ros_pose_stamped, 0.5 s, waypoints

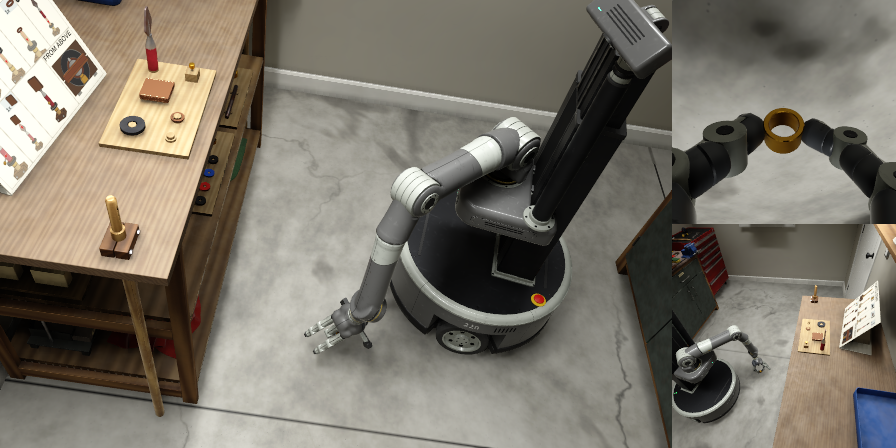R 395 375 100, 24 -20 -95, 69 72 2, 24, tips 0 -25 176, 30 98 175, 0 22 177, -30 100 175. Base. Camera 356 1438 1914, 7 -63 -77, -96 -25 12
pose: {position: {x: 0.3954, y: 0.3750, z: 0.0999}, orientation: {x: 0.370, y: 0.916, z: -0.048, w: 0.148}}
gripper: {position: 0.0240}
thumb: {thumb_x: 0.0000, thumb_y: -0.0253, thumb_z: 0.1756}
index: {index_x: 0.0303, index_y: 0.0985, index_z: 0.1751}
middle: {middle_x: 0.0000, middle_y: 0.0220, middle_z: 0.1771}
ring: {ring_x: -0.0303, ring_y: 0.0998, ring_z: 0.1747}
base: {forward: 0.0000, left: 0.0000, turn_left: 0.000}

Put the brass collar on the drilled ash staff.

pose: {position: {x: 0.4139, y: 0.4286, z: 0.1740}, orientation: {x: 0.514, y: 0.857, z: -0.016, w: 0.038}}
gripper: {position: 0.0092}
thumb: {thumb_x: 0.0000, thumb_y: -0.0198, thumb_z: 0.1742}
index: {index_x: 0.0303, index_y: 0.0946, index_z: 0.1766}
middle: {middle_x: 0.0000, middle_y: 0.0125, middle_z: 0.1741}
ring: {ring_x: -0.0303, ring_y: 0.0996, ring_z: 0.1748}
base: {forward: -0.0001, left: 0.0000, turn_left: 0.000}
